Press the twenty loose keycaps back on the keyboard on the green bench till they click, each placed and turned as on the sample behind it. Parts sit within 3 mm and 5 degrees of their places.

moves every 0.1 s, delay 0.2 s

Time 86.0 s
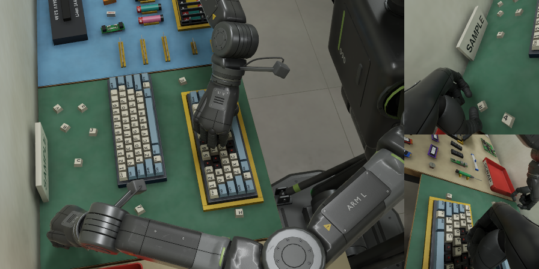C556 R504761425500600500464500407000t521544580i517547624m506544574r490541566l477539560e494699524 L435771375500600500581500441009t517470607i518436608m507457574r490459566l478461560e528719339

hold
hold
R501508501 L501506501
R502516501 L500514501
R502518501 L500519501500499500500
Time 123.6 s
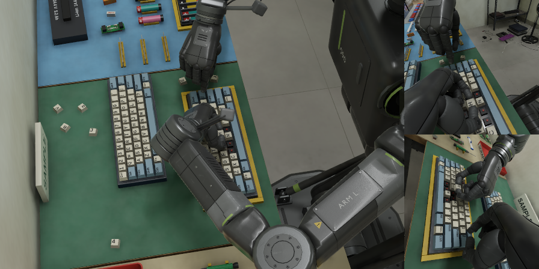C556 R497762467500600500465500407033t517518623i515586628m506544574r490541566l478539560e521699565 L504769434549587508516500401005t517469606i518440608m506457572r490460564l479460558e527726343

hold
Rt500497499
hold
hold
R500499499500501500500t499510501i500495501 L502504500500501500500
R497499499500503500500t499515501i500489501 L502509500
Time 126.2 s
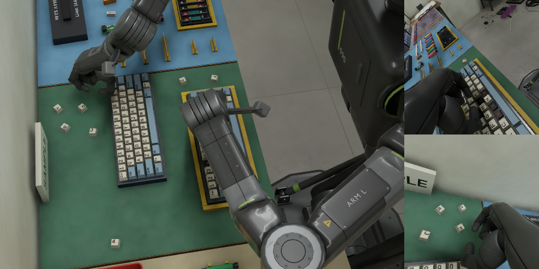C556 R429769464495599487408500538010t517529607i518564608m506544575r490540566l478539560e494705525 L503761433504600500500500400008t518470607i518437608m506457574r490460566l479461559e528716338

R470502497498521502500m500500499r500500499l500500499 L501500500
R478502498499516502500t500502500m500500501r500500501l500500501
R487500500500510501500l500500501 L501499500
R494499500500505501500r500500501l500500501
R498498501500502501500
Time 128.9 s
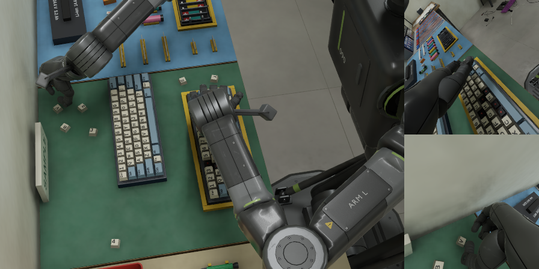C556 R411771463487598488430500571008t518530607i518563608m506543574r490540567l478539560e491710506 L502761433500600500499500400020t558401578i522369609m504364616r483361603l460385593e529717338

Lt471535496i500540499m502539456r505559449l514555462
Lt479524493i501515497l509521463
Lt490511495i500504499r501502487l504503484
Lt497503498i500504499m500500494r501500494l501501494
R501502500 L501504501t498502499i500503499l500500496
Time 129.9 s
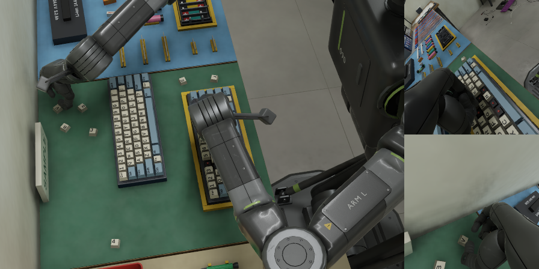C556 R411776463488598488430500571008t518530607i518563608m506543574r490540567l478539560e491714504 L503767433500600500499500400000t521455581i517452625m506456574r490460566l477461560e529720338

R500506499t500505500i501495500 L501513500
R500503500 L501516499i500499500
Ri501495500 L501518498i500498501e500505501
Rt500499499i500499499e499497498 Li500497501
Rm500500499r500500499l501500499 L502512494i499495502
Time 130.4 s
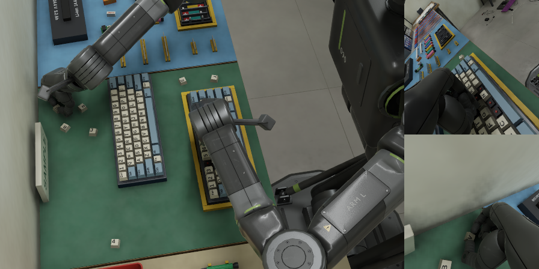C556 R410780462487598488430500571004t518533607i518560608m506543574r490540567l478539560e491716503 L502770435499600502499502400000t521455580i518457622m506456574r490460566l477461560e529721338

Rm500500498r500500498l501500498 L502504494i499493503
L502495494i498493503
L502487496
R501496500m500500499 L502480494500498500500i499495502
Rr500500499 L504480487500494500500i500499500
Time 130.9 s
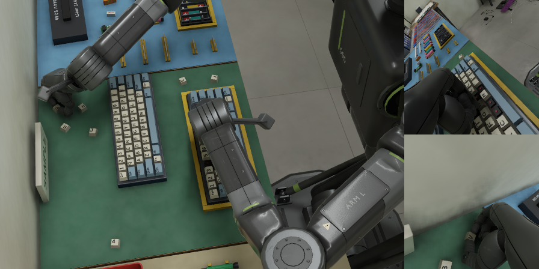C556 R410781462488599488430500571005t518532606i518560608m506543573r490540565l479539558e491715502 L502769433500600500499500400000t521456580i517452625m506456574r490460566l477461560e529720338

R502494501 L507484469500484500500i500501500
R502494500 L511491447500473500500
R502491499 L514495430500465500500e572488449
R504488496 L515498426500463500500e580487455
R509486487 L513499436500467500500
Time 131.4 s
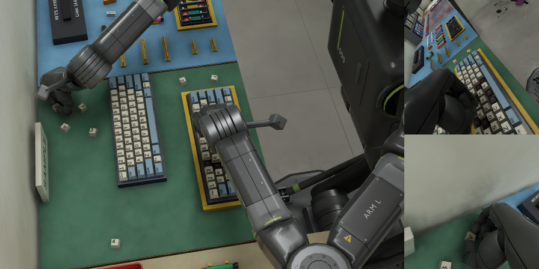C556 R410779462487598488430500571005t518532606i518560608m506543572r490540564l479539558e491714503 L505761417500600500526500403000t521456580i517452625m506456574r490460566l477461560e548715322

R518487473 L509500456499477500500
R527490459 L504500476499488500500
R532494450e502496470 L501499491
R531500451e503498467
R527504458 L501499501
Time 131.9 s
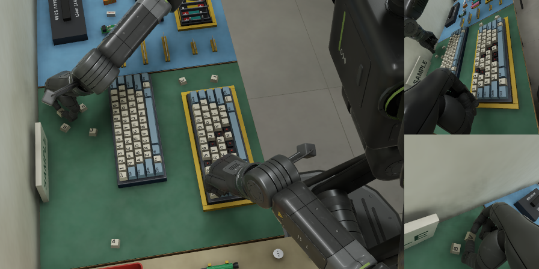C556 R418773449487598488430500571005t518532606i518560608m506543572r490540564l479539558e491711496 L509761393500600500563501422000t521456580i517452625m506456574r490460566l477461560e571712312

R520509472
R510509487
R504510497
R501509501
R500507501
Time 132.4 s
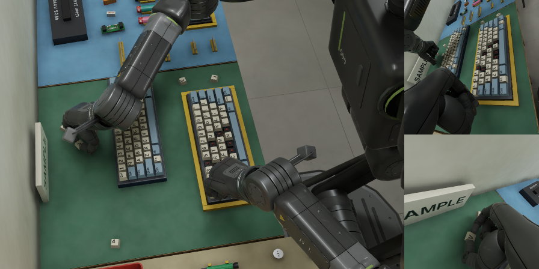C556 R427777433487598488430500572005t518532606i518560608m507543572r490540564l479539558e492713487 L509761393500600500563500422000t521456580i517452625m506456574r490460566l477461560e570712312

R501505501 L501499501500499500500
R501503501
R501501501
hold
R501500501
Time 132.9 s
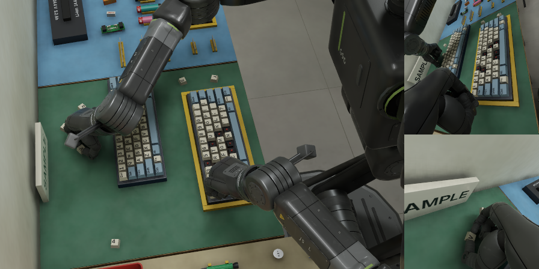C556 R427780433487598488430500571005t518532606i518560608m506543572r490540564l479539558e492715487 L509761393500600500563500423000t521456580i517452625m506456574r490460566l477461560e570712312

Rt500499500i500501500
R501499501t500498500i500502500
R501496501t500497500i500503500
R501494501i499505500m500500501r500500501l500500501
R500490501
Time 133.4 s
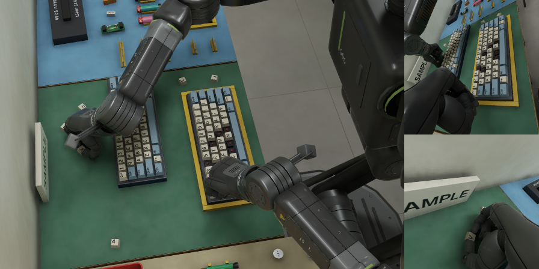C556 R427780433487598488430500571008t518530606i518562608m506543572r490540564l479539558e492715487 L509761393500600500563500423000t521456580i517452625m506456574r490460566l477461560e570712312

R500487501m500500502r500500502
R500484502500494499500t500501500i500498500r500500501
R501483502501483499500i500498500m499500500r500501500
R499484502503471498500i500499500m500500501e496485527
R499488501504461498500t500501500m500500499r500500499e496486531
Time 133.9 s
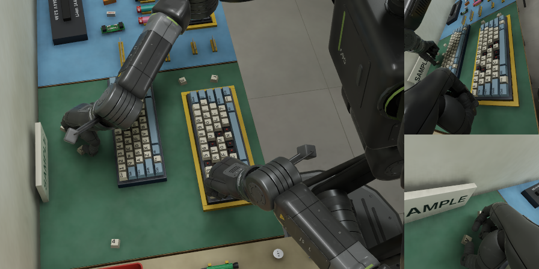C556 R427774433490599488423500564010t518529606i518564608m506543574r490540566l479539559e491712491 L509761393500600500563500423000t521456580i517452625m506456574r490460566l477461560e570712312

R499492501505455498500m500500501r500500501l500500501e498490534
R500497501505453499500i500499500e499496533
R500498500504453500500
R500499500504453500500
R500499500505453501500
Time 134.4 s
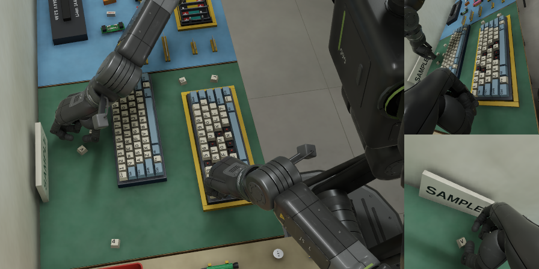C556 R427771433500600493400500495009t518530606i518564608m506543574r490540566l479539560e491708506 L509761393500600500563500423000t521456580i517452625m506456574r490460566l477461560e570712312

R500499500504456502500e501506511
R500499501503464503500
R500498501502476502500
R501499501501487501500
hold
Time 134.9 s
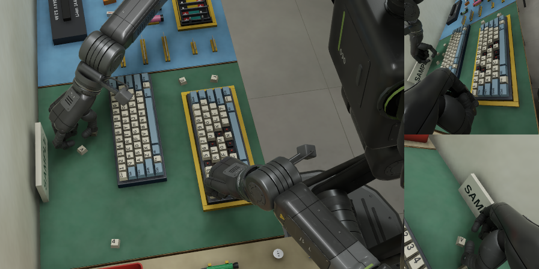C556 R427771433500600500425500434008t518530606i518564608m506543574r490540566l479539560e491711512 L509761393500600500563500423000t521456580i517452625m506456574r490460566l477461560e571712312

hold
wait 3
R501499502 L500499502
R501499503
hold
hold
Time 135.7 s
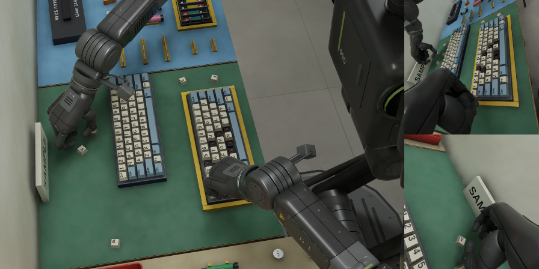C556 R427771433500600500428500431008t518530606i518564608m506543574r490540566l479539560e491711512 L509761393500600500563500423000t521456580i517452625m506456574r490460566l477461560e570712312

hold
R501506500 L502499494
R500514500 L503499487
R501519500 L504499482
R500516500 L504498483
R501513501 L502498490
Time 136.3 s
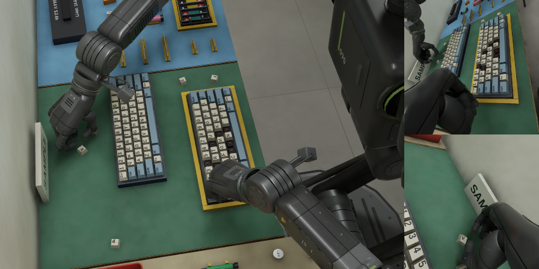C556 R427775433500600500428500431008t518530606i518564608m506543574r490540566l479539560e491714511 L509761390500600500563500423000t521456580i517452625m506456574r490460566l477461560e575711311

R500508501500499501500t500502500i501497500 L501499497
R500505501t500504500i501495500
Rt500504500
R501500501t500503500i500495500
Rt500499499i500499499l500500499
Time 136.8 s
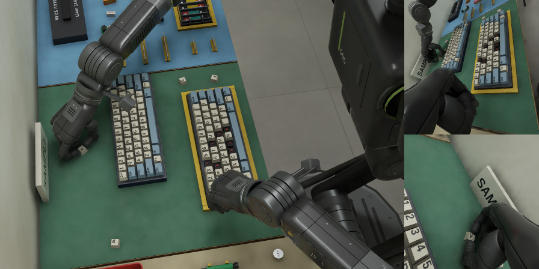C556 R427780433500600500429500430005t518532606i518561608m506543574r490540566l479539560e491717510 L510761386500600500563500423000t521456580i517452625m506456574r490460566l477461560e578711310

Rt500499499m500500499r500500499
Rm500500498r500500498l500500498
Rt500501500i500499500
R501498501
R501497501r500500499
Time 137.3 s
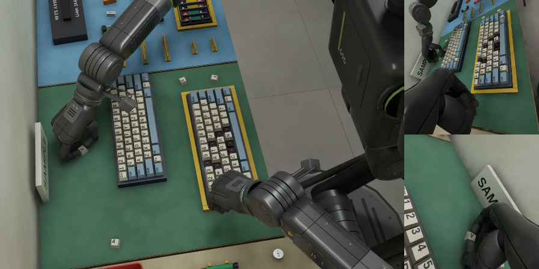C556 R427781433500600500429500430005t518532606i518560607m506543573r490540565l478539559e491717510 L510761386500600500563500423000t521456580i517452625m506456574r490460566l477461560e578711310

R501495501
R501490501
R502484501500501500500m500500499e500489502
R511476501500502500500e500481508
R523471500500505500500
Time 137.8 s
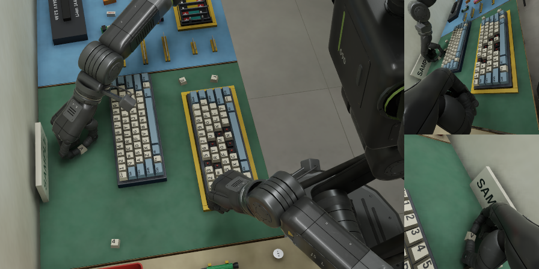C556 R427778433500600500429500430005t518532606i518560608m506543572r490540564l478539558e491715511 L510761386500600500563500423000t521456580i517452625m506456574r490460566l477461560e578711310

R545474499500509500500i500498499
R564480499500513499500
R577488499500516499500
R580495498500517500500e502488508
R580499497500518500500e499493494
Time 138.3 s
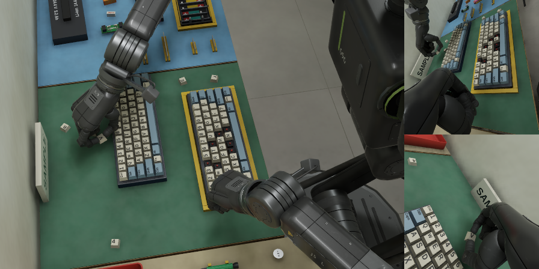C556 R447767432500600500419500441005t518532606i518560608m506543572r490540564l478539558e493704521 L510761386500600500563500423000t521456580i517452625m506456574r490460566l477461560e578711310

R581499497500518499500e497497482
R581500497500517499500e495501471
R582500498500517499500e495503459
R575502498501516499500e496507450
R563504498501514500500e498510450
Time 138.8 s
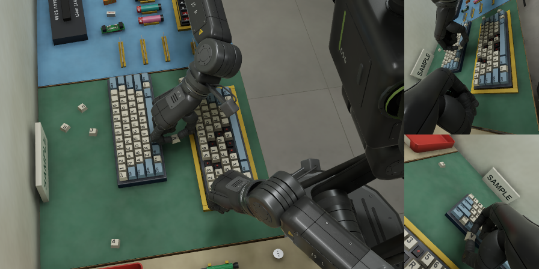C556 R487766429499600499405499468005t518532606i518560608m506543572r490540564l478539558e491703511 L510762386500600500563500423000t521456580i517452625m506456574r490460566l477461560e578711310

R541507499501509499500e500511464
R520506500
R506504501 L500499502
hold
hold
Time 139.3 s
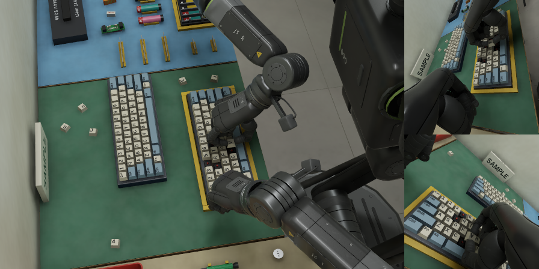C556 R509769428500600500401500484005t518532606i518560608m506543572r490540564l478539558e491707497 L510761386500600500563500423000t521456580i517452625m506456574r490460566l477461560e577711310

hold
hold
hold
R500505501500499500500
R500510501500498500500
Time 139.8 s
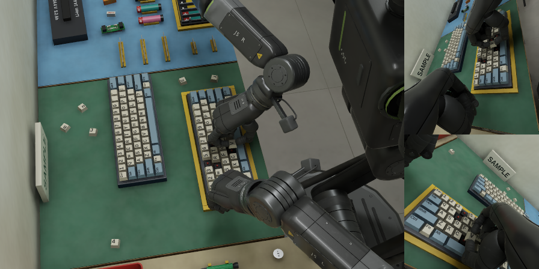C556 R509769428500600500401500484005t518532606i518560608m506543572r490540564l478539558e491707497 L510761386500600500563500423000t521456580i517452625m506456574r490460566l477461560e578711310

R500510501
R500507501499499501500
R501504501
R501502501i500499500
hold
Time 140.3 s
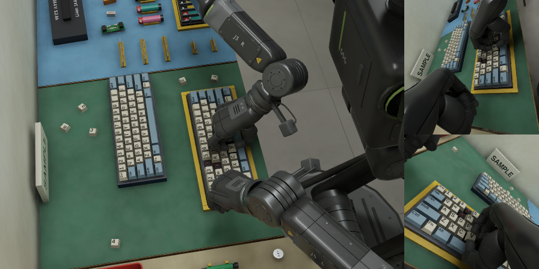C556 R509773428500600500402500482005t518532606i518560608m506543572r490540564l478539558e491709497 L510761386500600500563500423000t521456580i517452625m506456574r490460566l477461560e578711310

R500500501t500499500i500501500
Rt500498500i500502500
R500499501t500497501i500503500
R500497501t500497500i499504500
R500494501t500499500i499502500
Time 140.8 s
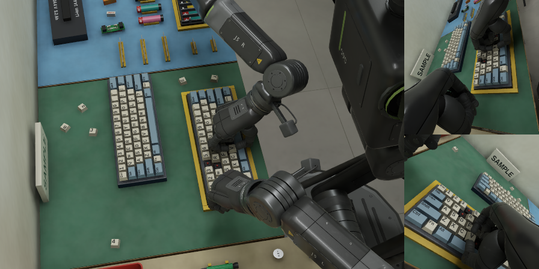C556 R509773428500600500402500482007t518530607i518561608m506543572r490540564l478539558e491709497 L510761386500600500563500423000t521456580i517452625m506456574r490460566l477461560e578711310

R499491502t500501500i500502500m500500501r500500501l500500501
R495489502501498500500t500501500m500500502
R478488505503494500500r500500502
R457488508505489501500m500500502l501500501e500479534
R439489512506484502500i500499500e503478543
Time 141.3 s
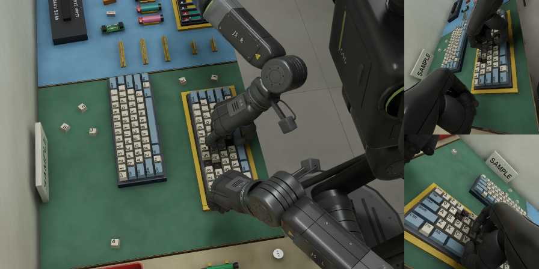C556 R506769429500600502402500479009t518530607i518564608m506543573r490540565l478539559e491706500 L510761386500600500563500423000t521456580i517452625m506456574r490460566l477461560e578711310

R430492513507481503500e505483543
R427495514507481504500e506491537
R425498514506480504500e506493530 L501499502
R425500515506480505500e505495522 L500500510
R425500515506480505500 L500499522
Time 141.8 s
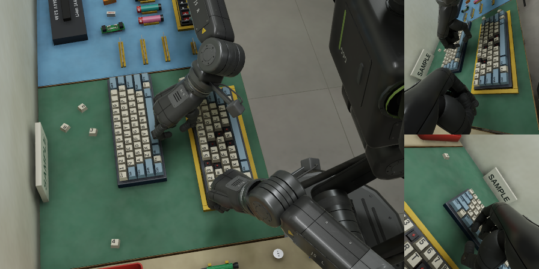C556 R472766436493599513414501450009t518530607i518563608m506543574r490540566l479539559e493698519 L510761386500600500563500423000t521456580i517452625m506456574r490460566l477461560e578710310

R426499515506480506500 L498499545
R425500515505480507500 L498499565500501500500
R427503514505480507500 L497499576
R432506514504481506500e496511486 L498499573e424507538
R449510510503486505500 L499499556
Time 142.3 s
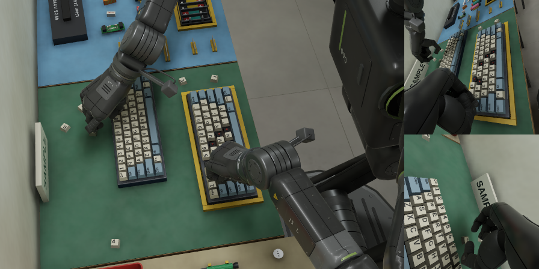C556 R433767444478596519436500423009t518530607i518563608m506543574r490540566l479539559e494700522 L509761410500600500563500422000t521456580i517452625m506456574r490460566l477461560e554714318

R469513506502491504500 L501499535
R488509501 L501498516
hold
R501500499500500501500
hold
